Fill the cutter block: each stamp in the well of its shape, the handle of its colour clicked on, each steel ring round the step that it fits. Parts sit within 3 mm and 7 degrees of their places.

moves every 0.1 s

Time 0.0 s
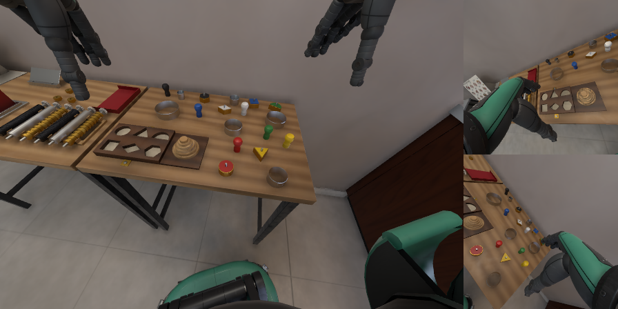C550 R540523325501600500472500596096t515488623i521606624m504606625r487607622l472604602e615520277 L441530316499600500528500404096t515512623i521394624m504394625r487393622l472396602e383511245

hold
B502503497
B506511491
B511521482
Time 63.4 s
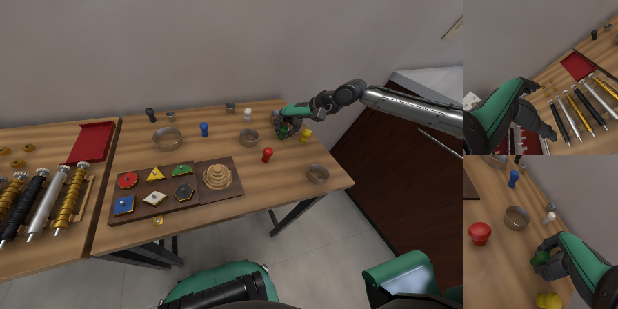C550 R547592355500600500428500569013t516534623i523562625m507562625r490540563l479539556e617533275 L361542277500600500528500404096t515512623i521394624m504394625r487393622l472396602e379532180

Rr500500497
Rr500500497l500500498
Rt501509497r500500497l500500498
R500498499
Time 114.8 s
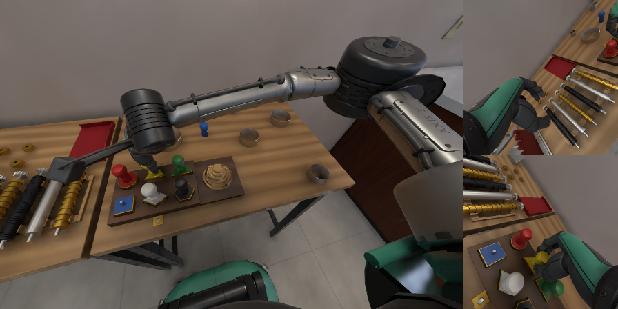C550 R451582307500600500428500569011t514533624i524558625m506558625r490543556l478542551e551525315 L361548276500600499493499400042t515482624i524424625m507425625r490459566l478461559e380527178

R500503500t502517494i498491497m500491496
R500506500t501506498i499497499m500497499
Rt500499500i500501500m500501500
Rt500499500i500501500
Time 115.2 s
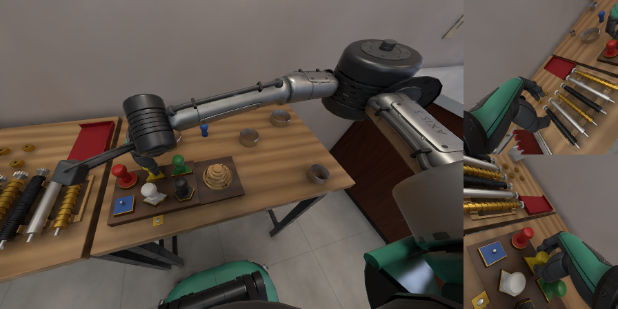C550 R451583307500600500428500569014t514531624i524560625m506559625r490543556l478542551e550526315 L361548276500600499493499400042t515482624i524424625m507425625r490459566l478461559e380527178

Rt500498500i500501500m500502500
Rt500498500i500502500m500503500
Rt500495500i500506500m500507500r500499501l500499501
Rt501490500i500512500m500512500r500498504l501498503
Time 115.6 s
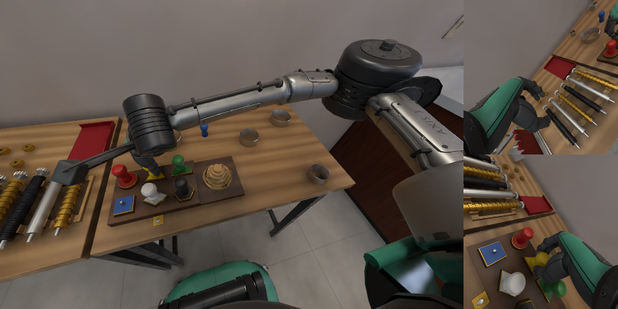C550 R451583307500600500428500569023t514527624i524565625m506565625r490542557l478541552e550526315 L361548277500600499493499400042t515482624i524424625m507425625r490459566l478461559e380527178

Rt501490500i500512500m500512500r500499503l501498505
Rr500499506
Rr500499505
R501496500i499501500r500499505l500500502
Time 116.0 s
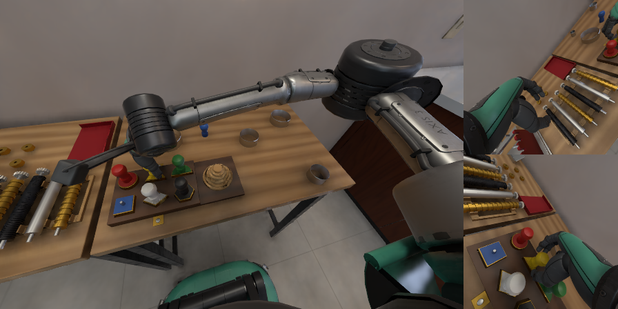C550 R451583307500600500428500569041t515519624i524575625m506575625r490540564l479539556e550526315 L361548277500600499493499400042t515482624i524424625m507425625r490459566l478461559e380527178

R501483500r500500502
R501471502r500500502l500500502
R506471511500498500500
R513478522500496500500l500500502e522491498
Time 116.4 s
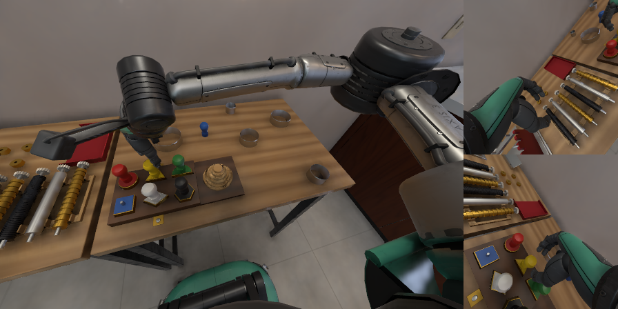C550 R453572310500600500426500567042t515519624i523575625m506575625r490540566l478539558e553522315 L361548277500600499493499400042t515482624i524424625m507425625r490459566l478461559e380527178

R520488534500495500500e529496497
R524496541500494500500
R525499544500493500500
R525500544500492500500l501500500
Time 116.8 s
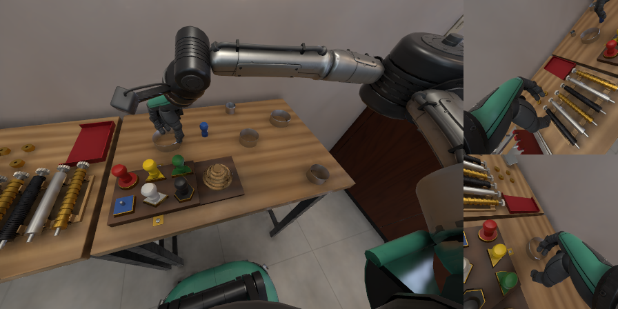C550 R462571328500600500420500560042t515518624i523575625m506575625r490540566l478539559e566523313 L361548277500600499493499400042t515482624i524424625m507425625r490459566l478461559e380527178

R525501544500493500500
R526502544500493500500
R526505543500493500500e514507496
R523509540500493500500e510506497
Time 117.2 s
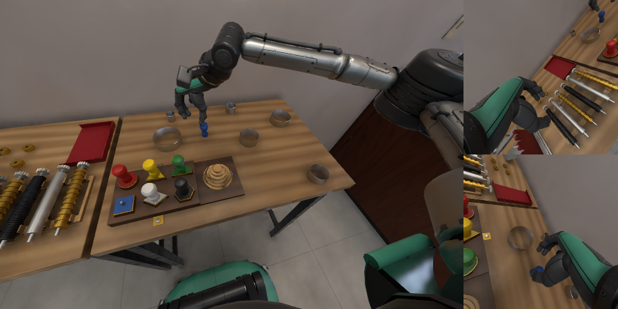C550 R473572347500600499414500551042t515518624i523575625m506575625r490540566l479539559e575527311 L361548277500600499493499400042t515482624i524424625m507425625r490459566l478461559e380527178

R518515531500495500500
R512518520501497500500
R505511509
R501504502
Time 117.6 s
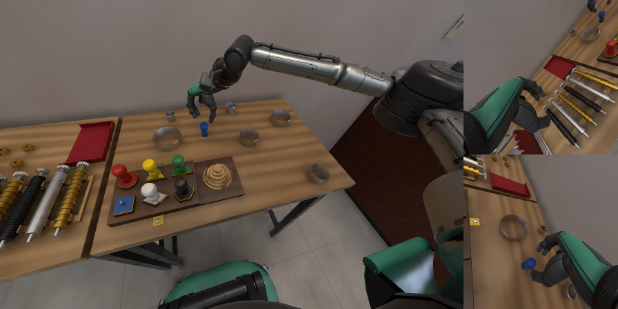C550 R477578354500600500412500547042t515518624i523575625m506575625r490540566l479539559e576530311 L361548276500600499493499400042t515482624i524424625m507425625r490459566l478461559e380527178

hold
hold
hold
R500501500
R500510499
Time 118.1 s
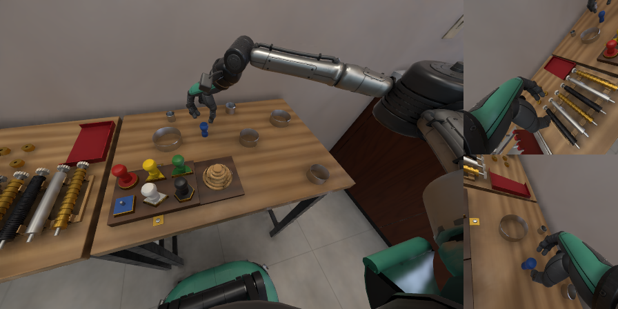C550 R477578354500600500412500548042t515518624i523575625m506575625r490540566l479539559e576530311 L361548277500600499493499400042t515482624i524424625m507425625r490459566l478461559e380527178

R500520499
R500526499
R500526500t500502500i500497500m501498500
R501521500t500508500i500492500m501493500
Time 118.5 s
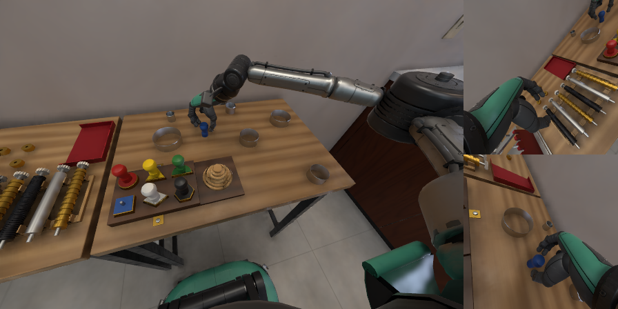C550 R477588354500600500412500548041t515519624i523574625m506574625r490540566l479539559e576534311 L361548277500600499493499400042t515482624i524424625m507425625r490459566l478461559e380527178

R500512499t500511500i500488500m500489500
R500505499t500510500i500488500m500489500
Rt500509500i500495500m500490500
Rt500502501i500495500m500496501
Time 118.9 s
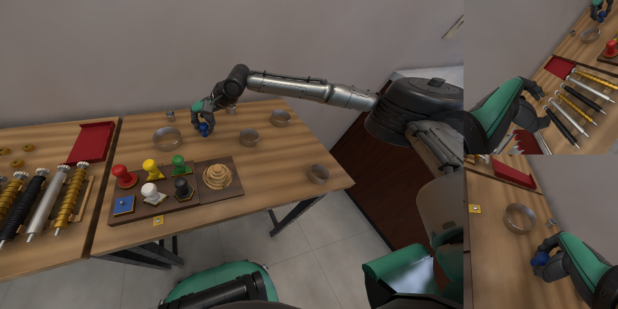C550 R477592354500600500412500548016t515531624i523561626m507561625r490540566l479539559e576536311 L361548277500600499493499400042t515482624i524424625m507425625r490459566l478461559e380527178

Rt500499500m500499500
Rt500502499i500498499m500499499r500500499
Rt501507497i500497498m500497498r500500497l500500498
Rt501504499i500500499m500499499
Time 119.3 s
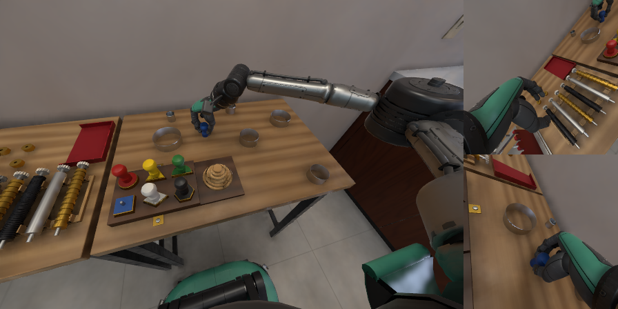C550 R477592354500600500412500548014t515531624i524559625m507560625r490540565l479539559e576536311 L361548277500600499493499400042t515482624i524424625m507425625r490459566l478461559e380527178

Rt500504499i500499500m500498499r500500497l500500497
Rt500504499i499498500r500500497
Rt500505499m499497499r500500497l501501498
R500498500t500506499i499497499m499496499r500500497l501501498
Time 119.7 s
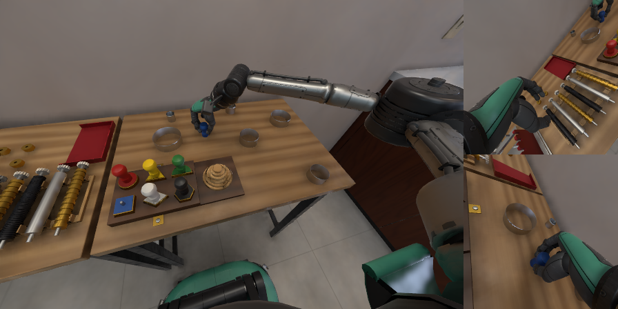C550 R477592354500600500412500548014t515532624i523560625m506560625r490540561l479540556e576536311 L361548277500600499493499400042t515482624i524424625m507425625r490459566l478461559e380527178

R500486499r500500497l501501498e500491500
R498472497i500496499m500496499r500501497l500500498e501486500
R494459490t500506498l500500498e499483501
R489456481t500507498m500495498l500501498e497482501
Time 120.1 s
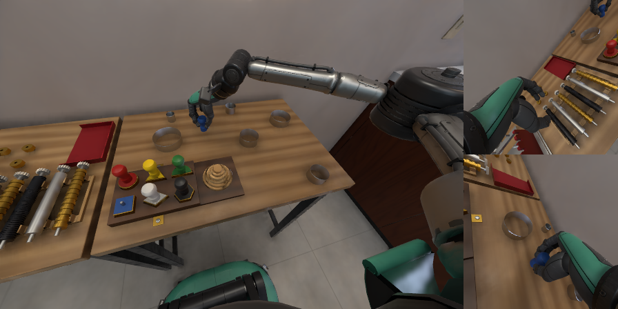C550 R476581352500600500412500548013t515532624i524559625m506560625r490541558l479540553e576531311 L361548277500600499493499400042t515482624i524424625m507425625r490459566l478461559e380527178

R483460471e495482501
R478469462t501508498i499496499r499501499l500501499e491484502
R475482457t501507498e488487503
R473490454t501509498m500494498r500501499
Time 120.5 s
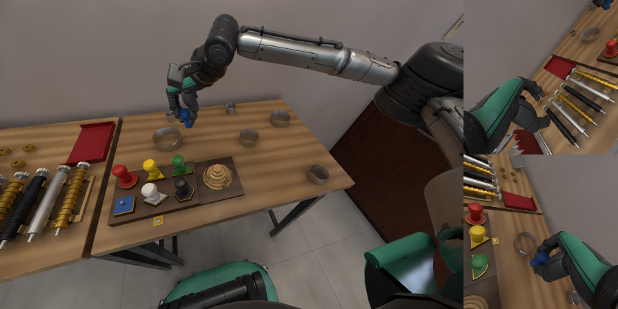C550 R467568337500600501412500548012t515532624i524558625m506560625r490542557l478542552e572524312 L360549277500600499493499400042t515482624i524424625m507425625r490459566l478461559e380527178

R473496453499500500500i499496499r500501499
R473498452t501510497m500494497
R473500452r500501499
R472500452i499495498e470492504
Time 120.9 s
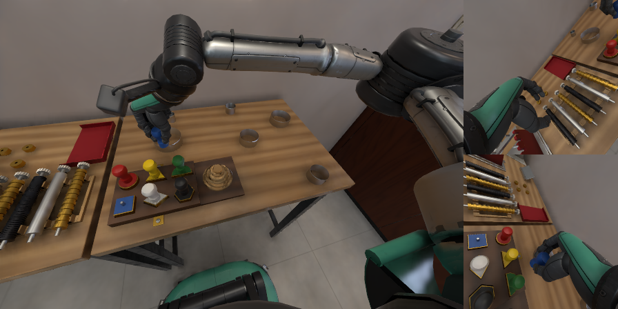C550 R456567316500600500412500548012t515532624i523559625m506560625r490542556l478542551e562522314 L360549277500600499493499400042t515482624i524424625m507425625r490459566l478461559e380527178

R472500452e466489502
R473502453t500506498i500497499m500495498
R474506453t500508498
R476512456t500507498
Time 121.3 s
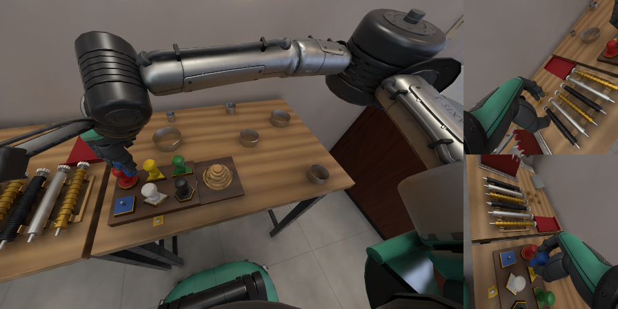C550 R444568295500600500412500548012t515532624i524558625m506560625r490543556l478542551e546518314 L361548277500600499493499400042t515482624i524424625m507425625r490459566l478461559e380527178

R482521469
R490527483
R497518493
R500506498
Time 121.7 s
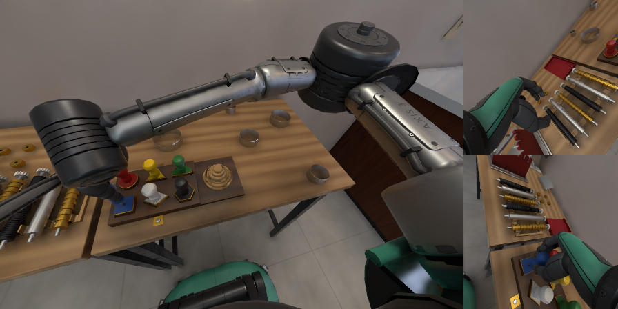C550 R439577286500600500412500548012t515532624i524558625m506560625r490543556l478542551e537522313 L361549277500600499493499400042t515482624i524424625m507425625r490459566l478461559e380527178

hold
hold
R501504500e501498500
R501509501
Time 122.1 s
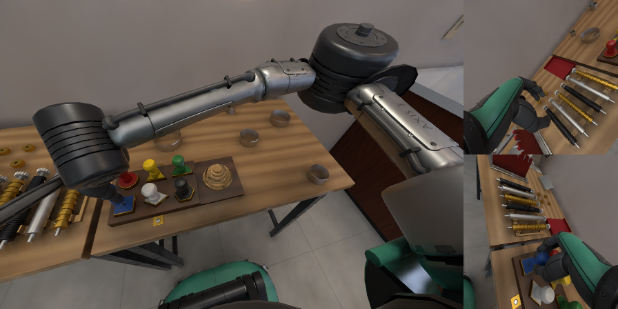C550 R439578286500600500412500548012t515532624i524558625m506560625r490543556l478542551e537522313 L361549277500600499493499400042t515482624i524424625m507425625r490459566l478461559e380527178

R501511501501500500500
R500510500
R500509499
R500508500
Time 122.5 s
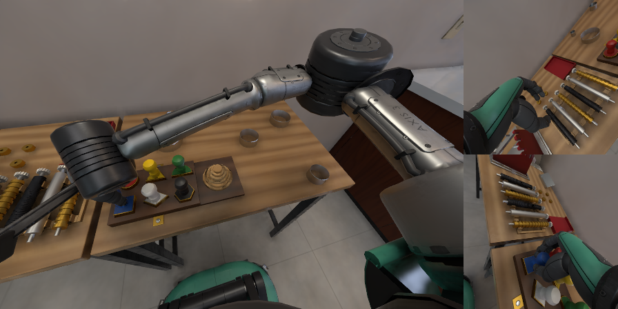C550 R439583286500600500412500548012t515532624i524558625m506560625r490543556l478542551e537524313 L361549277500600499493499400042t515482624i524424625m507425625r490459566l478461559e380527178

R500505500
hold
Rt501509498i499497499
Rt501510498m500494498
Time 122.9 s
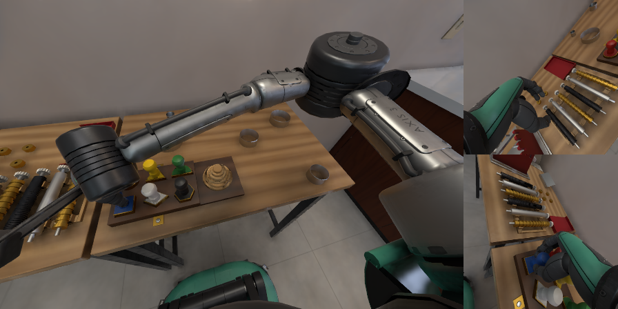C550 R439583286499600501412499548012t515532624i524558625m506559625r490543556l478542551e536524313 L360548277500600499493499400042t515482624i524424625m507425625r490459566l478461559e380527178

Rt501514496i499495498m500493496
R501503500t502521493i498491497m499489495r500500501
R501506500t503524491i498490497m499487494
R501508500t503525491
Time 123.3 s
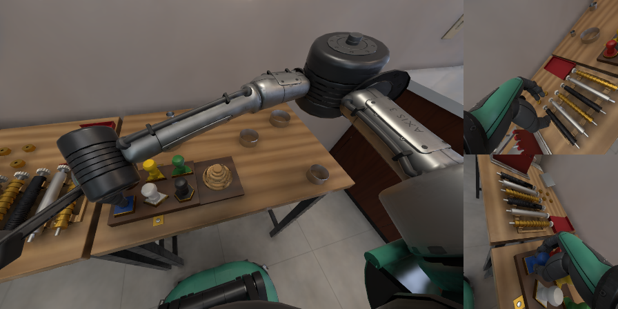C550 R439584286499600501412499548011t515533624i524557625m506560625r490543557l478542551e537525314 L360548277500600499493499400042t515482624i524424625m507425625r490459566l478461559e380527178

R501511500i498490496r500501499
R501513501
R501514501i498489495m499488495
R501514501
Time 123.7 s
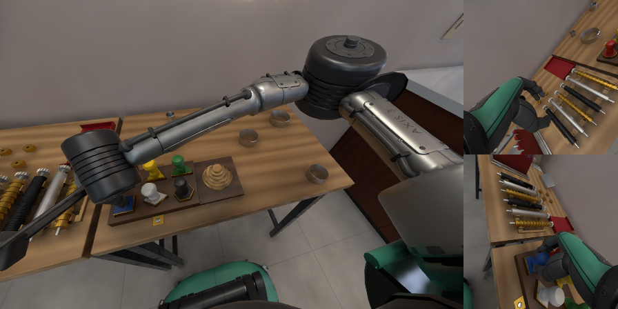C550 R438584286498600501412498548011t515532624i524556625m506559624r490543556l478542551e536525314 L360548277499600499493499400042t515482624i524424625m507425625r490459566l478461559e379527179

hold
hold
R501507501
R501501501
R501496501
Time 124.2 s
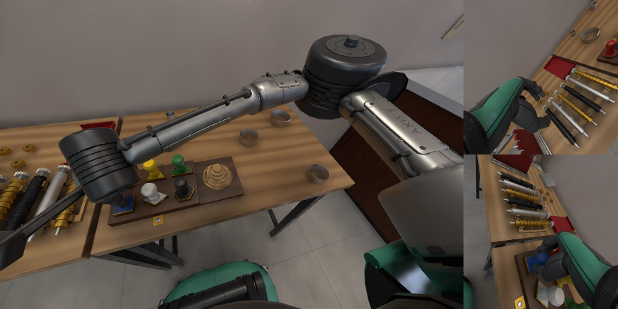C550 R439584286499600501412499548011t515532624i524556624m506559625r490543556l478542551e537525314 L361549277500600499493499400042t515482624i524424625m507425625r490459566l478461559e380527179

R501493501
R500493500t502520493i497491497m500489495
Rt502514495i498493498m500491496l500500499
Rt502513496i498493498m500492496
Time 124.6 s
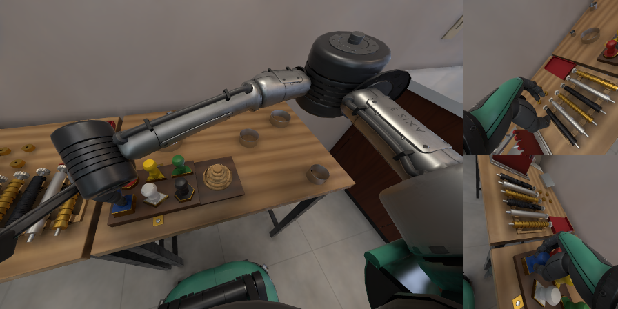C550 R439582286500600501412499548011t515533624i524558625m506559626r490543556l478542551e537524313 L361548277500600499493499400042t515482624i524424625m507425625r490459566l478461559e380527178

Rt501512496
Rt501511497i499494498m500493497
R501502500t501505499i499497499m500497499e500497500
R501505500t500501500i500501500m500501500
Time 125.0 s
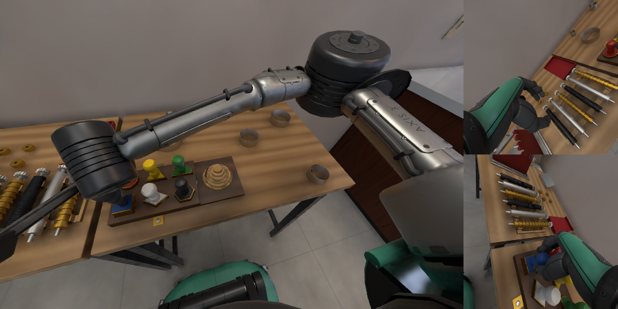C550 R439582286500600501412499548012t515532624i524557625m507559626r490543556l478542550e537524313 L361548277500600499493499400042t515482624i524424625m507425625r490459566l478461559e380527178

R500505500t500500499
R500501500t500499500i500502500m500502500
Rt500498500i500502500m500502500
Rt500497500i500504500m500504500
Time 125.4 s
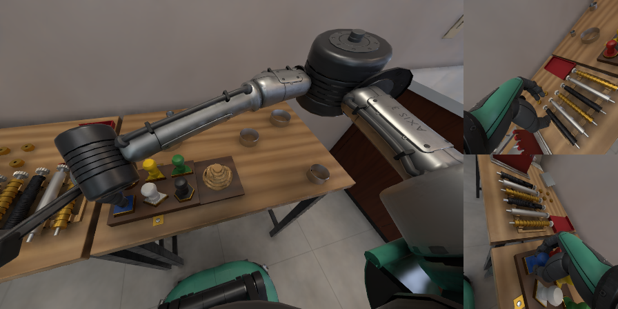C550 R439583286500600501412499548016t515530624i524560625m506561626r490543556l478542550e537524313 L361548276500600499493499400042t515482624i524424625m507425625r490459566l478461559e380527178

Rt500492500i500510500m500509500r500499502l500500503
Rt500488500i500514500m500513500r500498506l500499503
Rt500492500r500498504l501498506
Rr500498506l500499503
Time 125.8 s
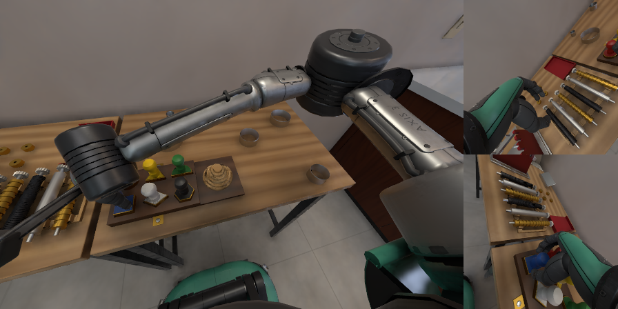C550 R439583286500600501412499548040t514519624i524573625m506574626r490541560l478540554e537524313 L361548276500600499493499400042t515482624i524424625m507425625r490459566l478461559e380527178

Rr500499505l501498503
R500495500l501499503
R500481500
R500470503t501498500i500502500m500501500r500500501
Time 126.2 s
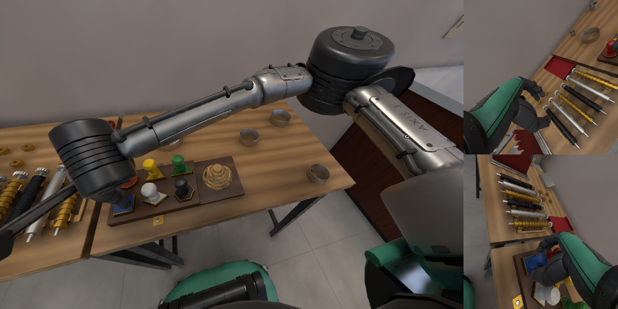C550 R439580286500600501412499548042t514518624i524575625m506575626r490540565l479539558e537522313 L361548276500600499493499400042t515482624i524424625m507425625r490459566l478461559e380527178

R501470513l500500501
R502477526t500499500i500501500
R502488539e517498502
R502497548e516501502
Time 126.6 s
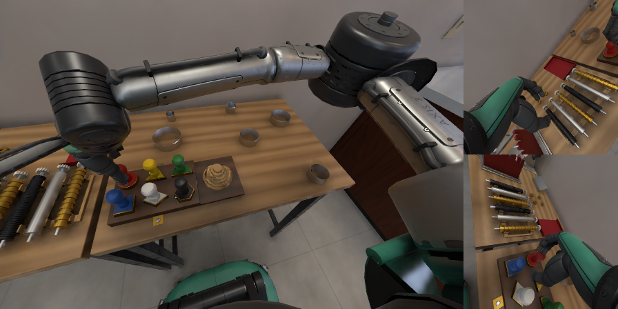C550 R440570296500600501412500548045t515517624i524577625m507576626r490540566l479539559e542519314 L361548277500600499493499400042t515482624i524424625m507425625r490459566l478461559e380527178

R503500551e515504502
R503500551e512507502
R503500551500500500500e508506501
R503500551
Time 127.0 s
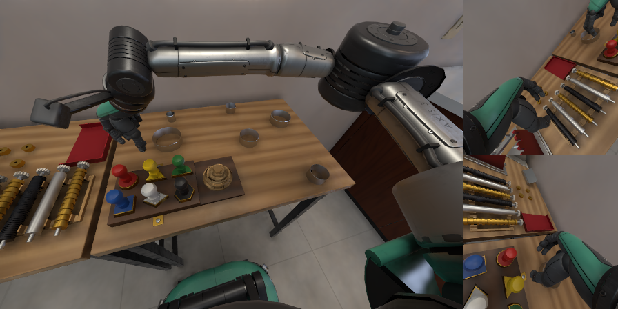C550 R440571319500600500412500548045t515517624i524577625m507576626r490540566l479539559e547522314 L361548277500600499493499400042t515482624i524424625m507425625r490459566l478461559e380527178

R503500550
R503500550
R503500551
R503500551e491504500
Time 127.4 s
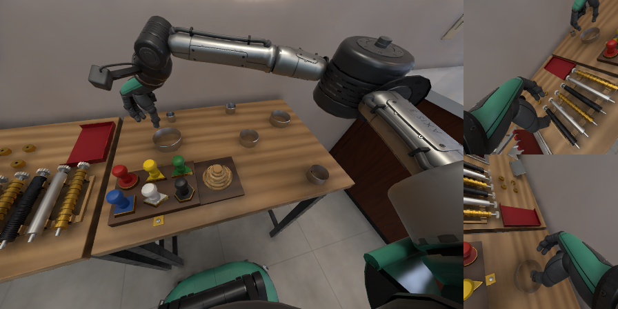C550 R441571341500600500412501547045t515517624i524577625m507576626r490540566l479539559e546526315 L360549277500600499493499400042t515482624i524424625m507425625r490459566l478461559e380527178

R503501550
R503502550
R503505550
R503510546
